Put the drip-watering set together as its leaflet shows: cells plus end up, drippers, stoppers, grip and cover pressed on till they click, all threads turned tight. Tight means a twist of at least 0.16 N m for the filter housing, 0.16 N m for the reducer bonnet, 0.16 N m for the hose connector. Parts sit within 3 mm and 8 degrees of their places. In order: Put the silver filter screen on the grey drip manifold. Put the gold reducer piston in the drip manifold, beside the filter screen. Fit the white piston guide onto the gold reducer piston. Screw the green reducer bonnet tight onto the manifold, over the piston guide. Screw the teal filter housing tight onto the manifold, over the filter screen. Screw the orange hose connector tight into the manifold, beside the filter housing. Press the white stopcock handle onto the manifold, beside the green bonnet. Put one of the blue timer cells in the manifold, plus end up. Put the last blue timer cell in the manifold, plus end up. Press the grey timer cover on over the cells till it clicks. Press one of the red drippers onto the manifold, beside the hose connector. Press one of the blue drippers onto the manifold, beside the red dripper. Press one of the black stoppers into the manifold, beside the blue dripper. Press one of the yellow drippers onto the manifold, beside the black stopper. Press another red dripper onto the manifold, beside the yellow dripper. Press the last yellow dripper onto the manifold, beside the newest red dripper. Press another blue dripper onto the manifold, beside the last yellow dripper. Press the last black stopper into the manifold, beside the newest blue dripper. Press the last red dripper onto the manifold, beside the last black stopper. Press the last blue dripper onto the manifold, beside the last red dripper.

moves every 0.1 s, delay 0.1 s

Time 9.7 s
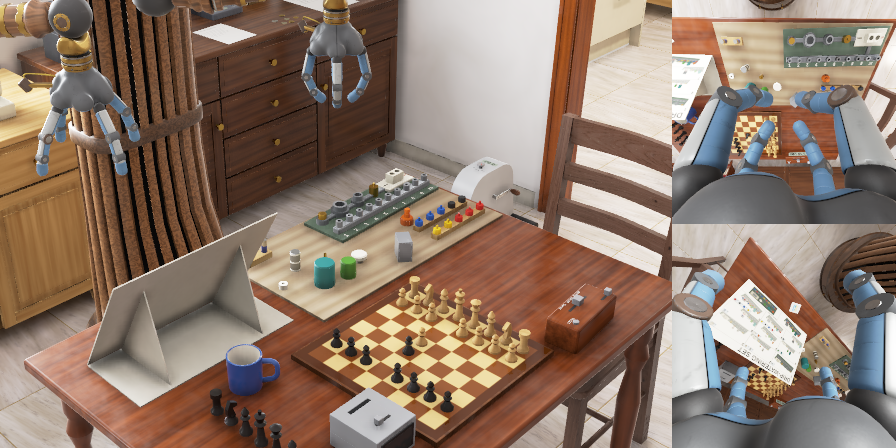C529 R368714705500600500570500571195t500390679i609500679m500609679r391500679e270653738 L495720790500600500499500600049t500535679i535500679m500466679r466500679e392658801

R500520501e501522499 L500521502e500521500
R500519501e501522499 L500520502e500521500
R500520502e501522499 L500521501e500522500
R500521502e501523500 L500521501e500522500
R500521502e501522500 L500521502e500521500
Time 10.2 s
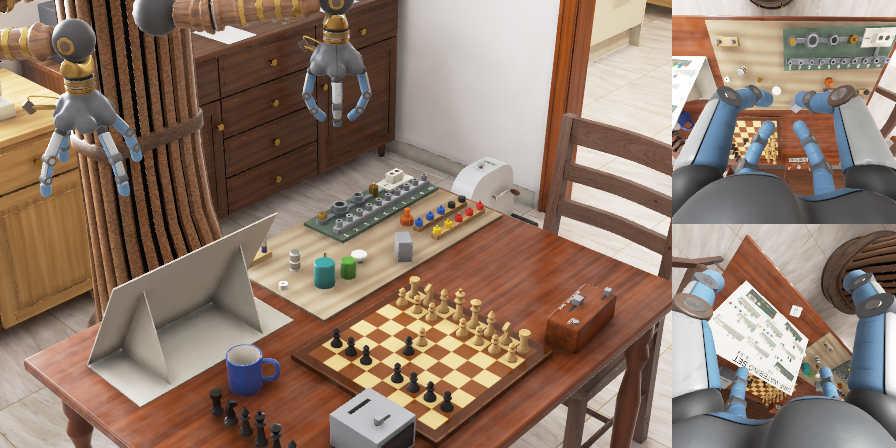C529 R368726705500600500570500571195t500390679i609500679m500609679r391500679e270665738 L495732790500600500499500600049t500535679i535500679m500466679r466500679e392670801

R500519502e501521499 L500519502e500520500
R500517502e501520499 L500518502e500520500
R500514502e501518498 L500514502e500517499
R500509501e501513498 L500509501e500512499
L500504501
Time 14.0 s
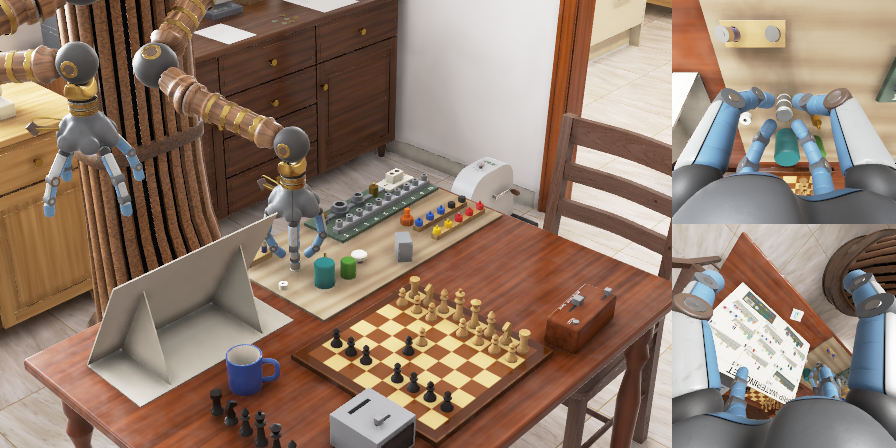C529 R368736705500600500570500571195t500390679i609500679m500609679r391500679e270677738 L469806757500600500500500600039t500529679i531500679m500471679r470500679e386707814

L499504501t500494500i495500500m500506500r505500500
Lt500494500i495500500m500506500r505500500
Lt500494500i495500500m500506500r505500500
L500499501t500494500i495500500m500506500r505500500
Lt500494500i494500500m500506500r506500500
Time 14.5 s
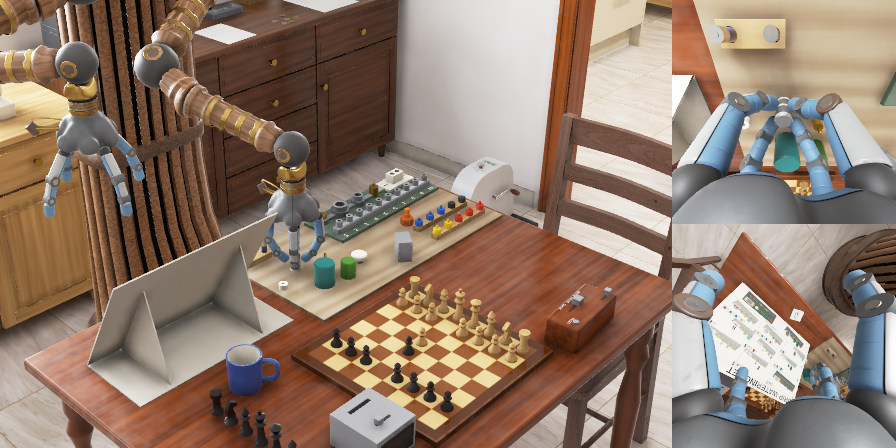C529 R368736705500600500570500571195t500390679i609500679m500609679r391500679e270677738 L469808757500600500500500600022t500520679i524500679m500478680r477500679e387708814

Lt500499499i494500500m500501499r506500500
Li494500500r506500500
Lt500493497i494500497m500510496r506500497
Lt500487495i487500492m500518492r513500492
Lt500482491i479500486m500525486r521500486
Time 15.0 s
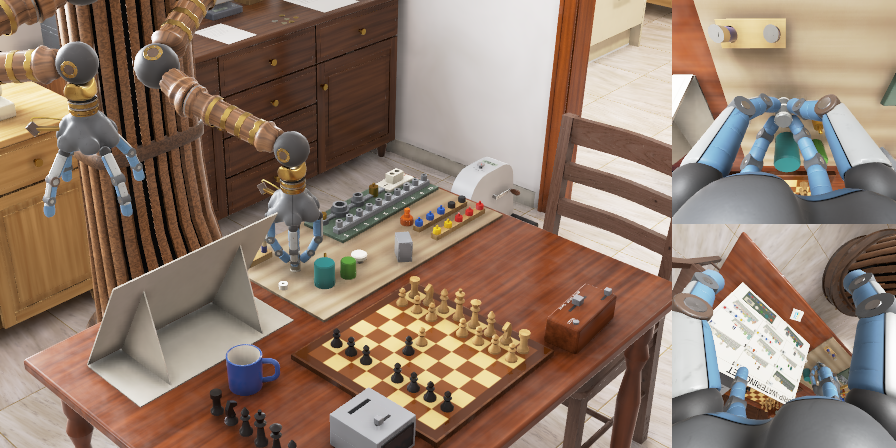C529 R368736705500600500570500571195t500390679i609500679m500609679r391500679e270677738 L469808757500600500500500600020t500519680i520500680m500479680r480500680e387708814

Lt500482490i477500486m500527485r523500486
Lm500526484
Li478501487m500526485r521500487
L500497502
L501487503
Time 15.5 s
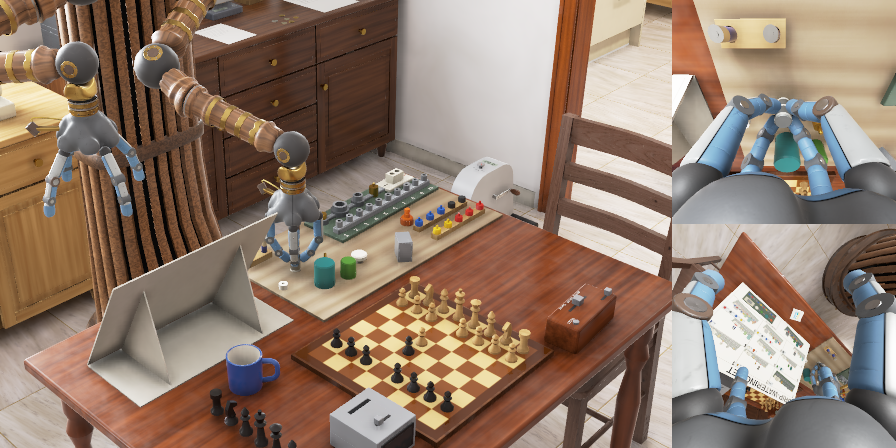C529 R368736705500600500570500571195t500390679i609500679m500609679r391500679e270677738 L469808757500600500500500600017t500517680i519500679m500480680r481500679e387708814

L502477506
L507471519500499500500
L513471533e492492499
L518479543e495496500
L519489549e499503502
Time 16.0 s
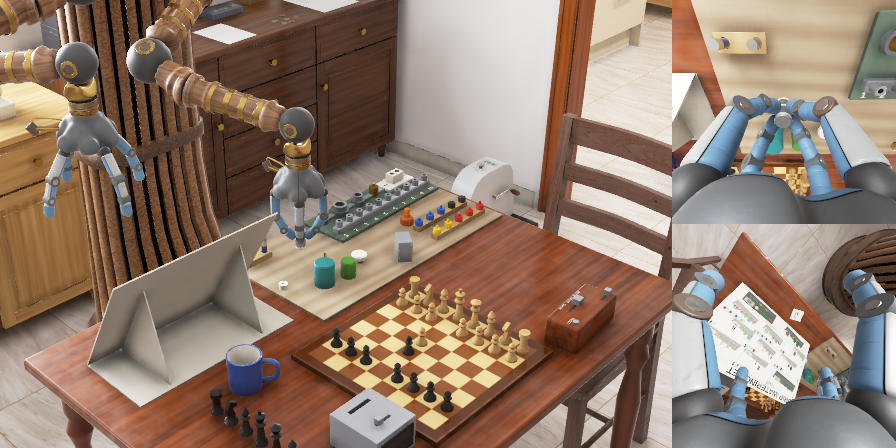C529 R368737705500600500570500571195t500390679i609500679m500609679r391500679e270677738 L473796766500600499499501600017t500517680i519500679m500480680r481500679e383704814

L521496551501499500500
L521498551
L521499551
L521500551501499501500e510511502
L521500551e512510500
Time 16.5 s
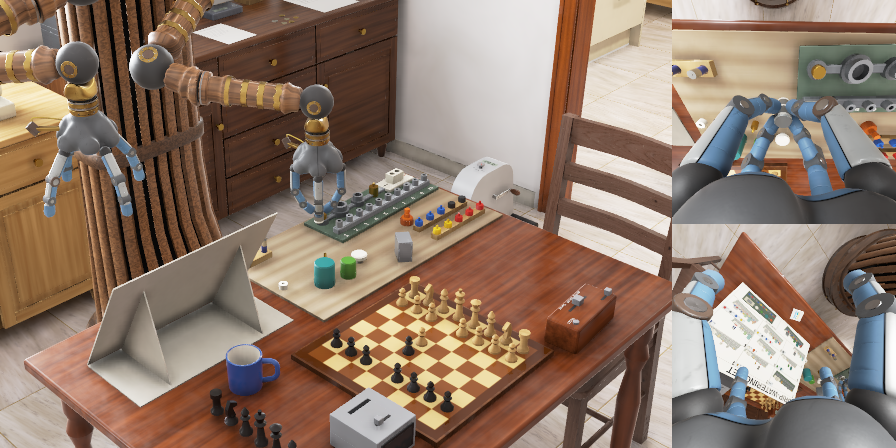C529 R368736705500600500570500571195t500390679i609500679m500609679r391500679e270677738 L485794794500600499498501600017t500517680i519500679m500480680r481500679e383709817

L521500551e513512501
L520500550e515514502
L519501546500499500500e516514502
L514505535e513512502
L508508521
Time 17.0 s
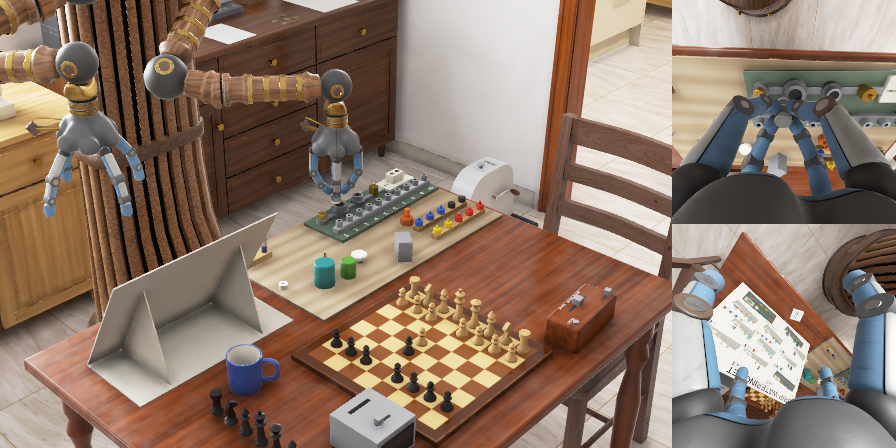C529 R368736705500600500570500571195t500390679i609500679m500609679r391500679e270677738 L495795819500600499496501600017t500517680i519500679m500480680r481500679e391716818

L504505510
L501501504
hold
hold
hold
hold
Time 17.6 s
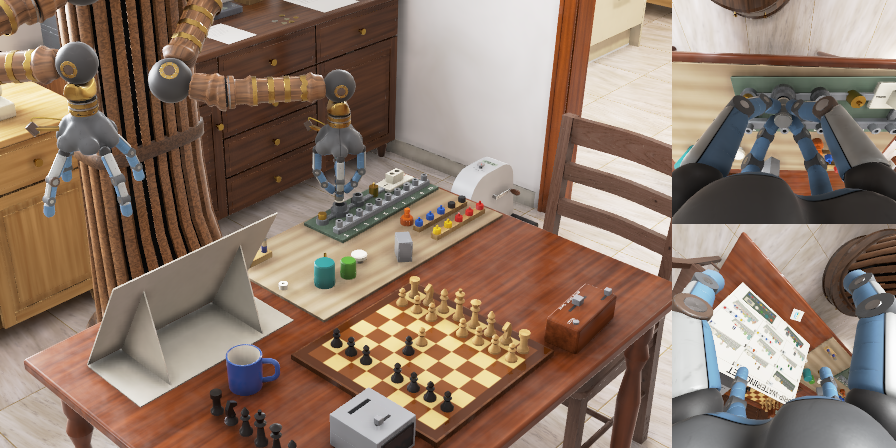C529 R368736705500600500570500571195t500390679i609500679m500609679r391500679e270677738 L497796823500600500496500600017t500517680i519500679m500480680r481500679e394719818

hold
hold
Lt500484491r522499487
L500500500
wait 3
L500501501
L500503500
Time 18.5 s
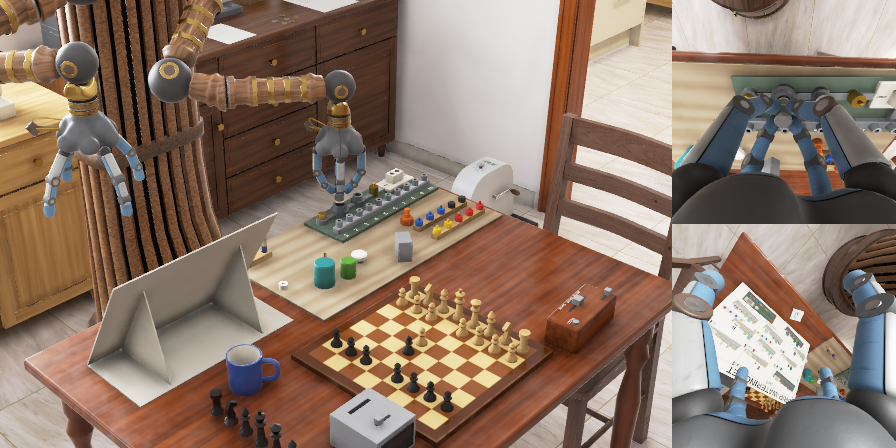C529 R368736705500600500570500571195t500390679i609500679m500609679r391500679e270677738 L497797822500600500496500600017t500517680i519500679m500480680r481500679e394719818

L501504500
L500504501
L500504501
L500504501
L500504502
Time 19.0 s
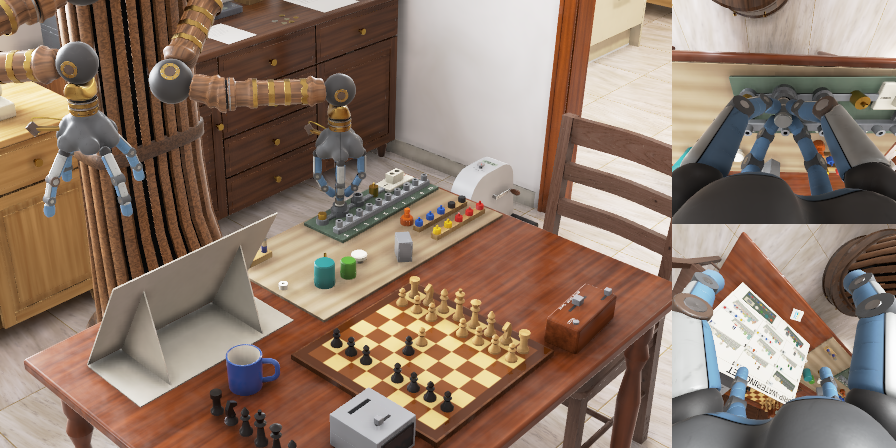C529 R368736705500600500570500571195t500390679i609500679m500609679r391500679e270677738 L497799822500600500496500600017t500517680i519500679m500480680r481500679e394720819

L500505501
L500505501
L500504501
L500504501
L500504501
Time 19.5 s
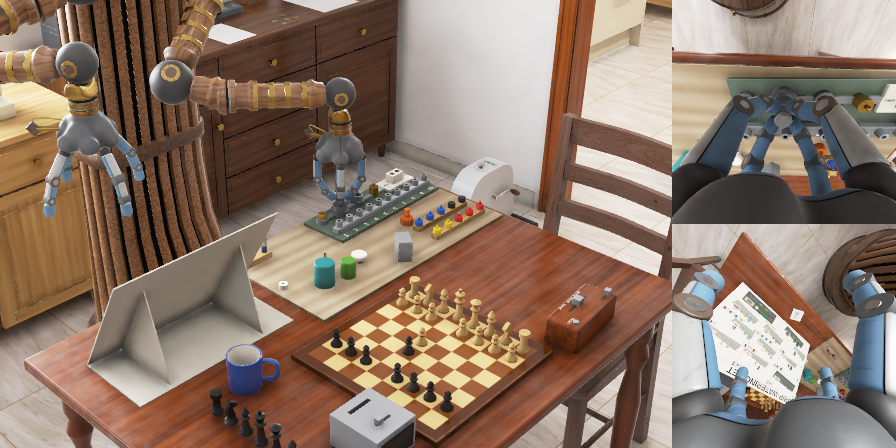C529 R368736705500600500570500571195t500390679i609500679m500609679r391500679e270677738 L497802822500600500496500600017t500517680i519500679m500480680r481500679e394721820

L500504501
L500500501
hold
L500500501
hold
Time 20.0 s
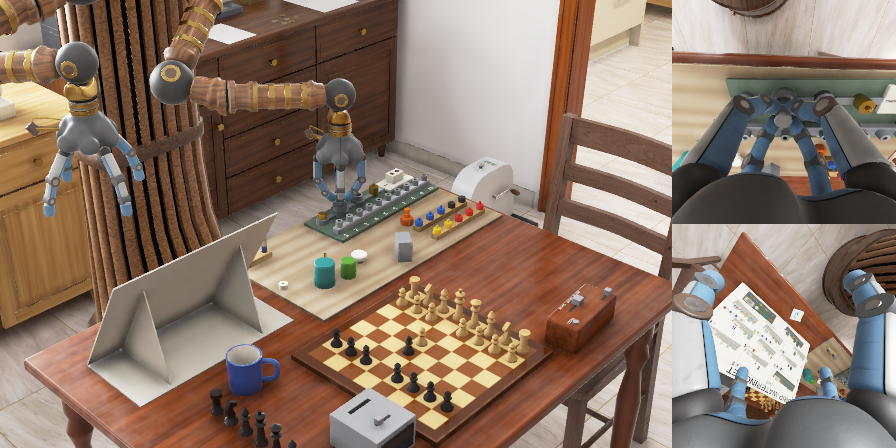C529 R368737705500600500570500571195t500390679i609500679m500609679r391500679e270677738 L497802822500600500496500600017t500517680i519500679m500480680r481500679e394721820

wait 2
Lt500487493i482500490m499521489r518499490
Lt500495497i493500496m500508496r507500496
Lt500501500i501500500m500499500r499500500
Lt500501500i501500500m500499500r499500500
Lt500502500i502500500m500498500r498500500
Li502500500m500498500
Lt500505499i505500499m500495499r495500499
Lt500508499i508500500m500494499r492500500
Lt500507499i505500500r494500500
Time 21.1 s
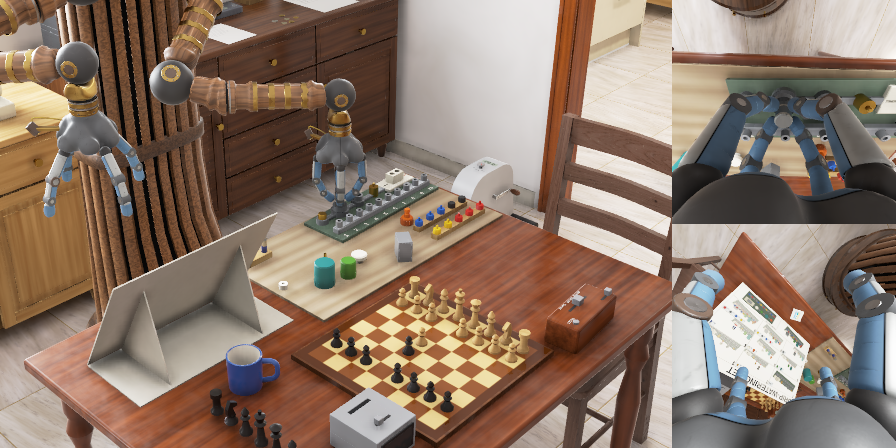C529 R368736705500600500570500571195t500390679i609500679m500609679r391500679e270677738 L497802822500600500496500600027t500523679i524500679m500476680r477500679e394721820

Lm500498499r497500500
Lt500501500
Lt500499500
L500499501t500499500
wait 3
L500488501t500505500i504500500m500495500r495500500
L500477500
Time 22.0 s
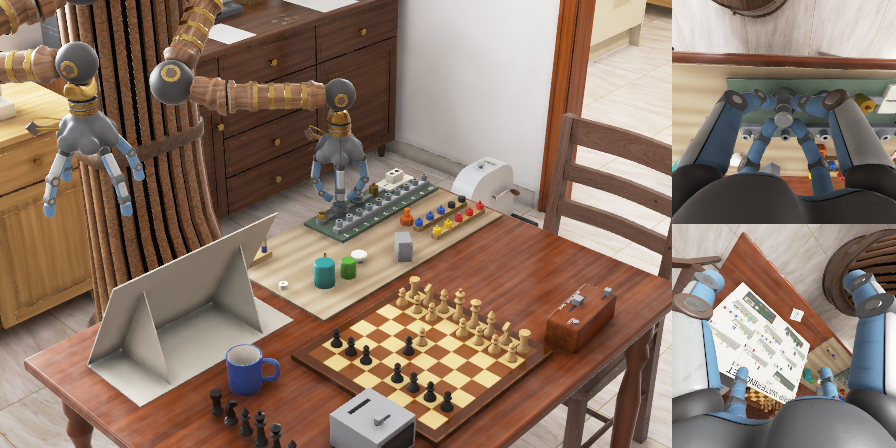C529 R368736705500600500570500571195t500390679i609500679m500609679r391500679e270677738 L497802822500600500496500600035t500527679i528500679m500473679r473500679e394721820

L499476495500498500500t500504500m500496500
L497483487500496500500
L495490470500493500500
L493496456501491500500e496477486
L491499449500489500500
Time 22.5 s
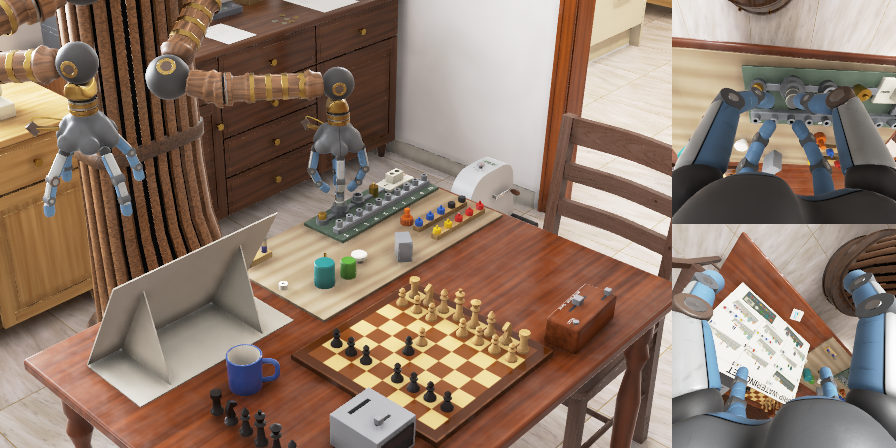C529 R368736705500600500570500571195t500390679i609500679m500609679r391500679e270677738 L496792815500600500490500600044t500532679i532500679m500468679r468500679e392715816

L491500447500488500500
L491500447500489500500
L491499447499489500500
L491501448499489500500e504482489
L491503448499489499500e507484489
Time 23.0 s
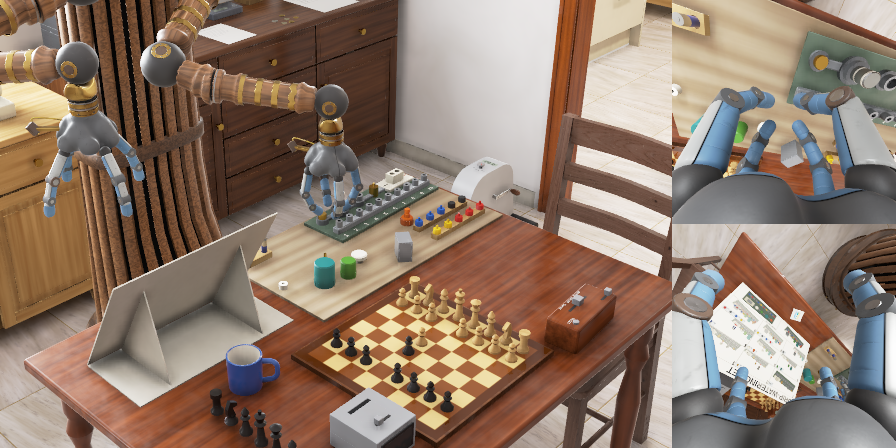C529 R368736705500600500570500571195t500390679i609500679m500609679r391500679e270677738 L491793786500600501469499595044t500532679i532500679m500468679r468500679e392704810

L492512452499489499500
L493521459499490500500
L496525475499492500500
L498523490499495500500
L499514499
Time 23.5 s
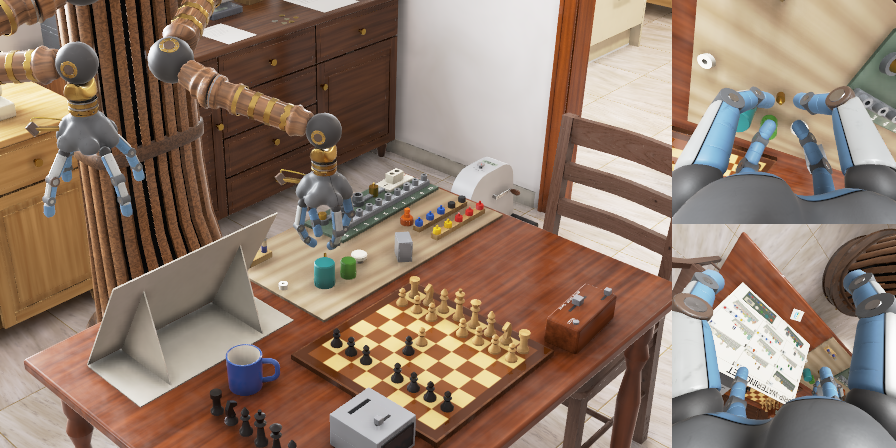C529 R368737705500600500570500571195t500390679i609500679m500609679r391500679e270677738 L487801762500600502451498587044t500532679i532500679m500468679r468500679e398701806

L500504502498499500500
hold
hold
hold
hold
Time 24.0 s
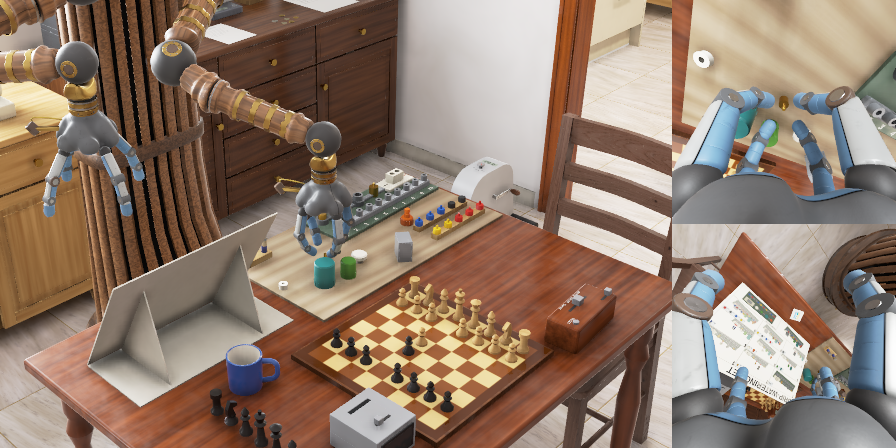C529 R368736705500600500570500571195t500390679i609500679m500609679r391500679e270677738 L487804761500600500449500586044t500532679i532500679m500468679r468500679e398703806

L501507501t500495500i495500500m500505500r504500500e504502499
L502515501e508506500
L502518502t500495500i495500500r504500500e508508502
L501517501t500495500i494500500m500505500r505500500e506508503
L500511501t500495500i494500500m500505500e504506502
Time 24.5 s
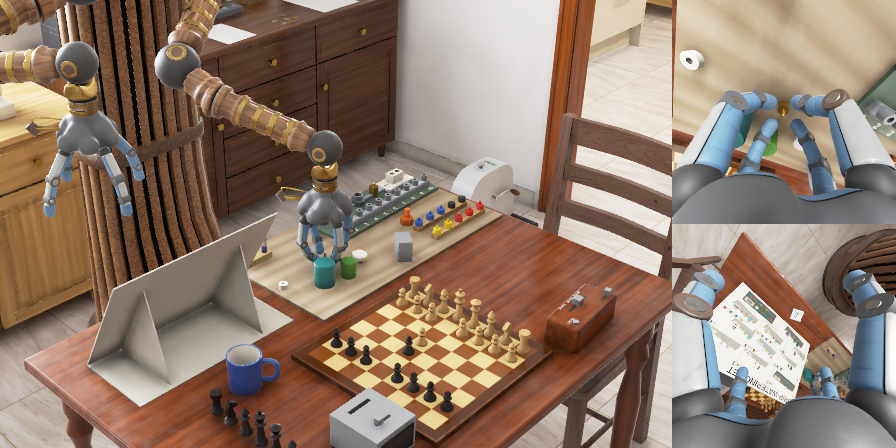C529 R368736705500600500570500571195t500390679i609500679m500609679r391500679e270677738 L488811761500600500449500586034t500527679i527500679m500473679r472500679e401705807

L499505501t500495500i494500500m500505500r505500500e502503501
Lt500495500i494500500m500505500r505500500e501501500
Lt500495500i494500500m500505500r505500500
Lt500495500i494500499m500505500r505500500
Lt500495500i494500499m500505500r505500500
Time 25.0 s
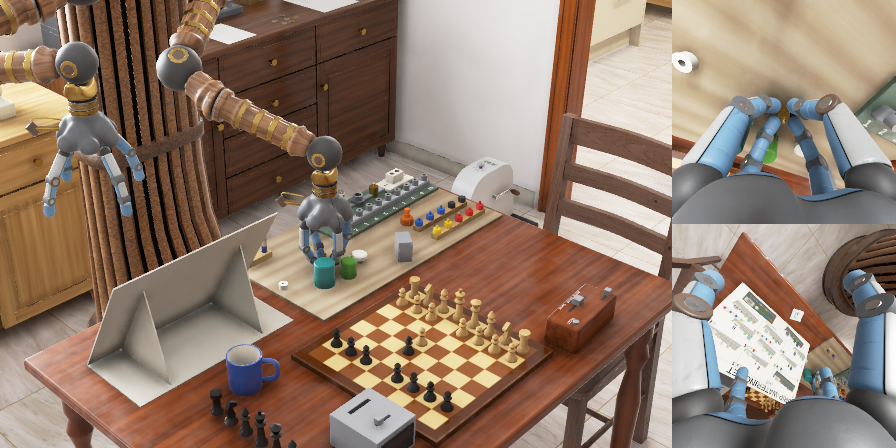C529 R368736705500600500570500571195t500390679i609500679m500609679r391500679e270677738 L488813761500600500449500586019t500519679i519500680m500480679r478500679e401707807

Lt500495500i499500499m500506500r505500500
Lt500500499m500501500r505500500
Lt500497498i495500498m500505497r504500498
Lt500492495i487500494m500512493r510500494
Lt500489494i482500491m500517490r514500491
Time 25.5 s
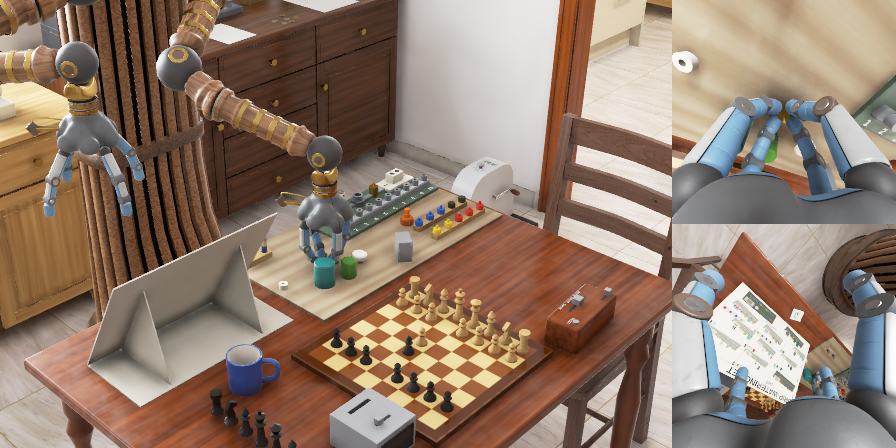C529 R368736705500600500570500571195t500390679i609500679m500609679r391500679e270677738 L488813761500600500449500586014t500516679i517500679m500482679r483500679e401707807

Li484500491m500516491
Lt500490495
Li485501492
L500497502
L500487503500502500500
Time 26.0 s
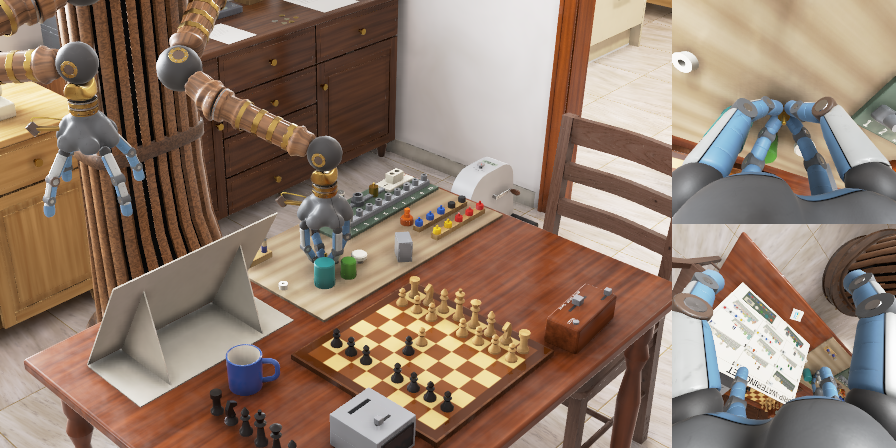C529 R368736705500600500570500571195t500390679i609500679m500609679r391500679e270677738 L488813761500600500449500586012t500515678i515499679m500483679r483500678e401707807

L501476505500504500500
L504465515500505500500e491488497
L507461526500507500500i484501491m501516491r514499492e489487498
L511467538500508500500e491493500
L513477547501508500500t500488493i482501489m501518489r516499490e494500502
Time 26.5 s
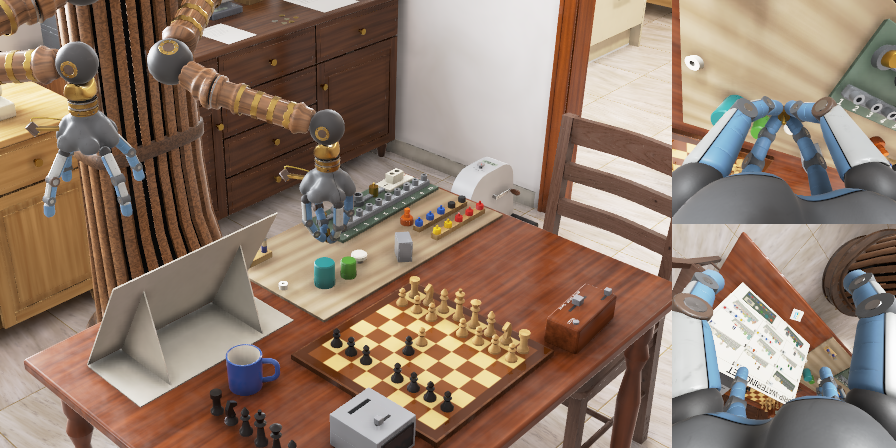C529 R368736705500600500570500571195t500390679i609500679m500609679r391500679e270677738 L490798769500600499458501591012t500515678i515499679m500483679r483500678e397702807

L515486551501508500500t500487493i480501488m501520488r518499490
L515491552501509500500t500486492i479501487m501521487r519499489
L515496554501509500500
L515498554500508501500e508515505
L516499554500508501500e512514504
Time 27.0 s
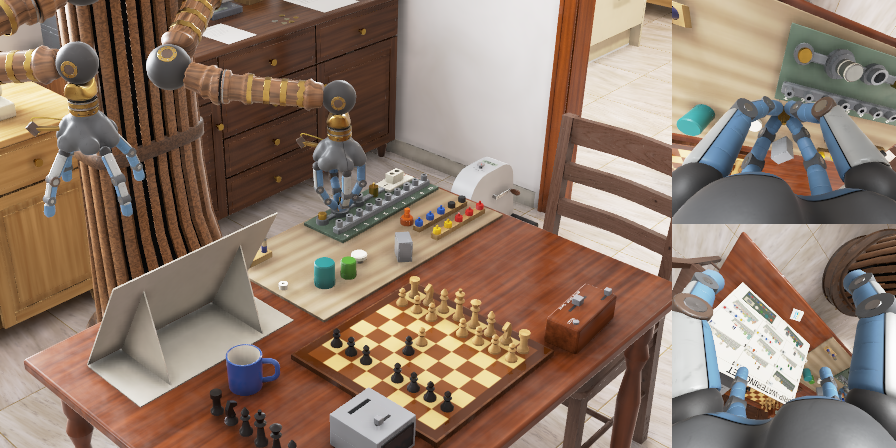C529 R368736705500600500570500571195t500390679i609500679m500609679r391500679e270677738 L498792796501600500473501596011t500515678i515499679m500484679r484500678e395707810

L516500553501508500500e513517506
L515500553501508500500e514520508
L514502553500508500500e516521509
L514509550500508500500e517523511
L513516544501507500500e516524513
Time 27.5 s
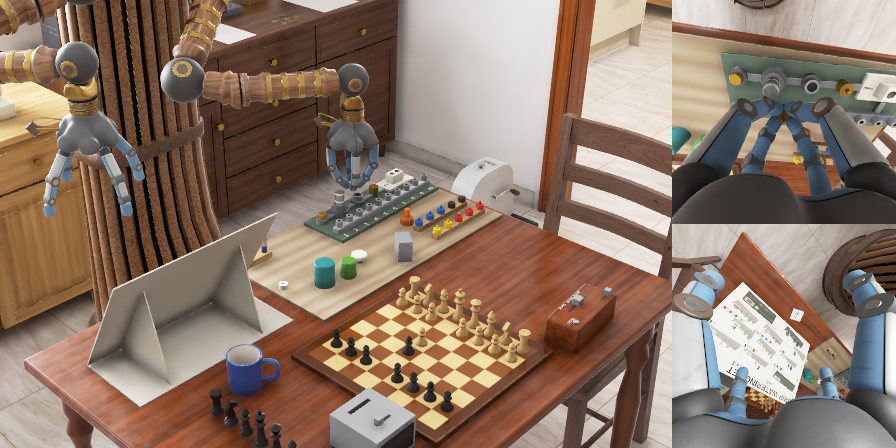C529 R368736705500600500570500571195t500390679i609500679m500609679r391500679e270677738 L506793825500600499488501599011t500515678i515499679m500484679r484500678e402717813

L508520530501506500500e511519512
L504520515500504500500
L501513505
hold
Lt500489494i482502489m502518490r515499491
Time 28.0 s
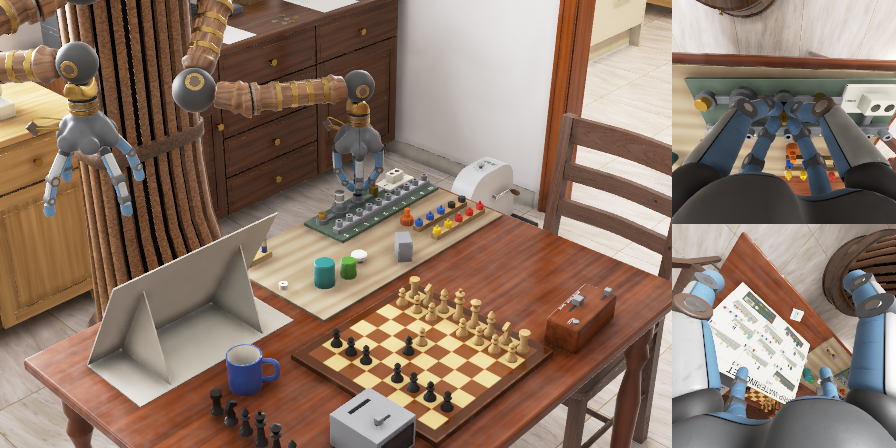C529 R368736705500600500570500571195t500390679i609500679m500609679r391500679e270677738 L509802835500600500496500600011t500515678i515499679m500484679r484500678e407726819

Lt500491495i485502491m502515492r512499493
hold
hold
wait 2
L500502502
L500504502
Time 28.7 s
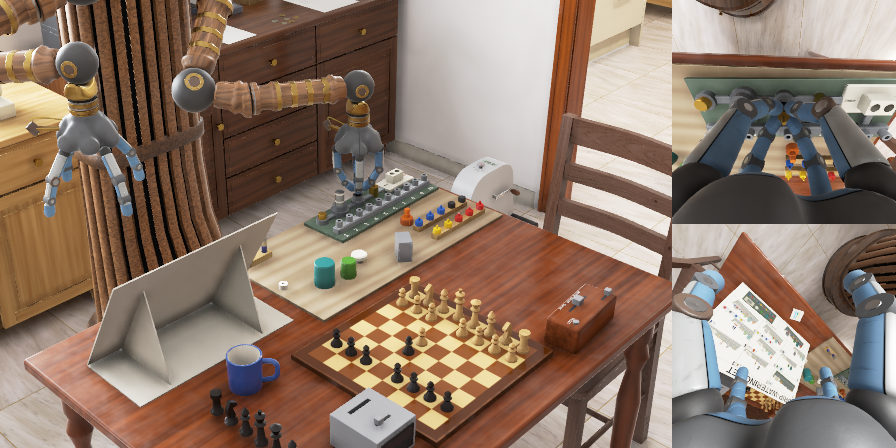C529 R368736705500600500570500571195t500390679i609500679m500609679r391500679e270677738 L509802835500600500496500600012t500515678i515500679m500483679r483500678e407726819

L500505502
L500504501
L500503501
L500503501
L500503501
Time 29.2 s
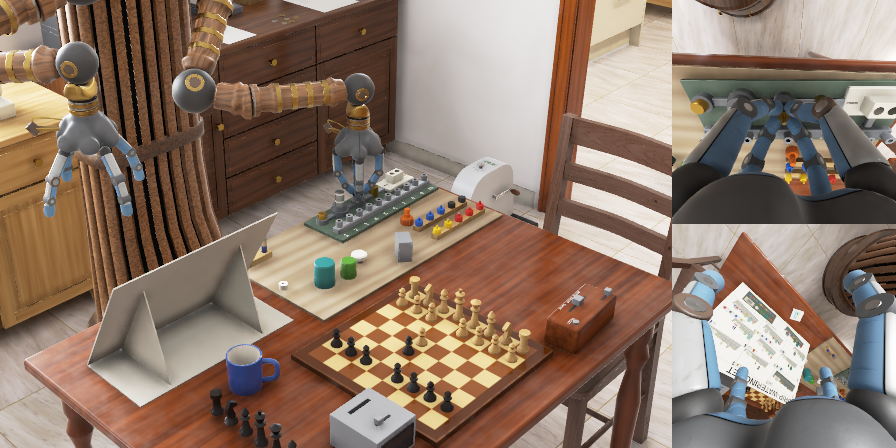C529 R368736705500600500570500571195t500390679i609500679m500609679r391500679e270677738 L509804835500600500496500600012t500515678i515500679m500483679r483500678e407726819

L500504501t501489494i482501489m502517490r514500492
Lt501489494
Lt501489494i482501490
Lt501489494i481501489m502518490r515500492
hold
Lt501489494
Lt501489494
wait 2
Lt500494497i490500495m501509495r508500496
Lt500499500i499500500m500501500r501500500
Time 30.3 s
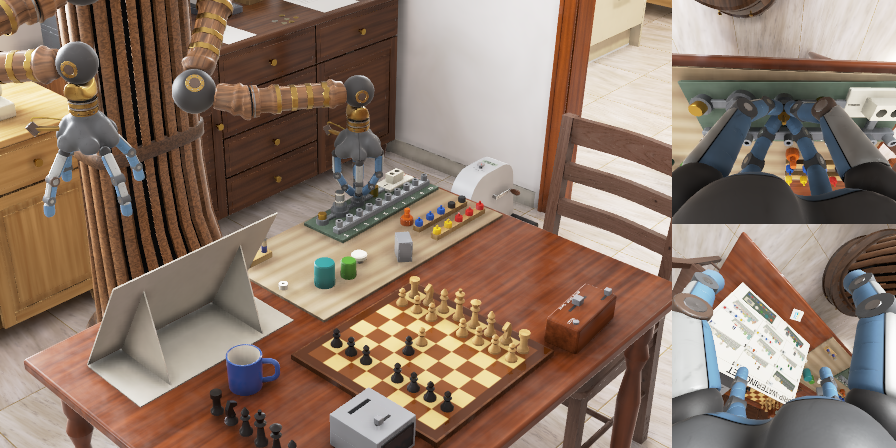C529 R368736705500600500570500571195t500390679i609500679m500609679r391500679e270677738 L509805835500600500496500600011t500515679i515500679m501484679r484500678e407727820

Lt500501500i501500500m500499500r499500500
Lt500502500i502500500m500498500r498500500
L500500501t500502499i502500499m500498499r498500499
Lt500503499i503500499m500498499r497500499
Lt500507500i508500500m500494500r494500500
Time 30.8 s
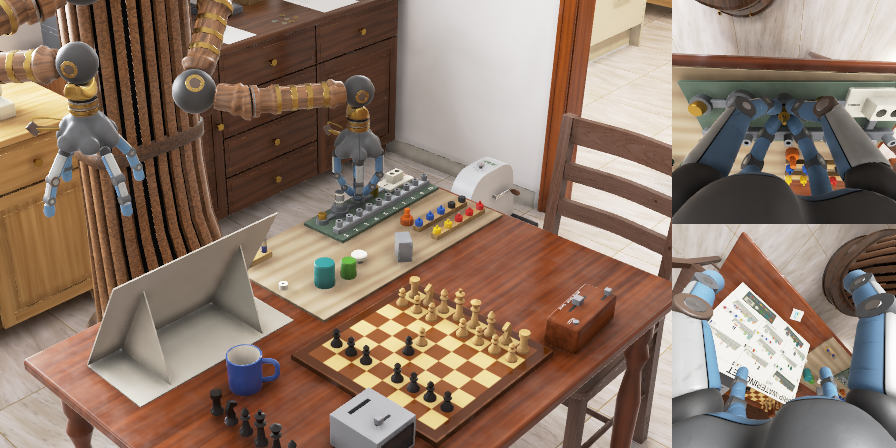C529 R368736705500600500570500571195t500390679i609500679m500609679r391500679e270677738 L509805835500600500496500600017t500517679i517500679m500481679r481500679e407727820

Lm500495500r495500500
Li505500501r497500501
hold
hold
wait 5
L500487501t500505500i505500500m500494500r494500500
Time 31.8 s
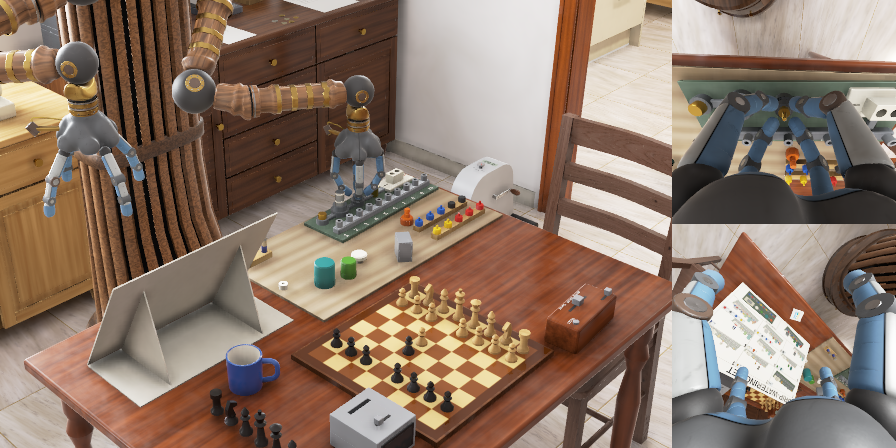C529 R368736705500600500570500571195t500390679i609500679m500609679r391500679e270677738 L509805835500600500496500600029t500524679i525500679m500476679r476500679e407727820

L499475500
L495470492500501500500
L491472481500502500500t500502500
L484481467500502501500e482483492
L479491456500502501500e477481493
